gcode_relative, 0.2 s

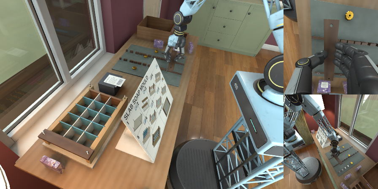R 412 -495 108, 1 -1 -100, 99 -14 1, 18, tips 0 -21 176, 30 20 178, 0 21 178, -30 21 178. Base. Camera 549 500 726, 4 -70 -72, -99 -12 6

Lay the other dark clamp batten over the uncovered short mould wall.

G91 G1 X24.2 Y28.7 Z23.1 A0.1 B0.3 C5.6 S3.0
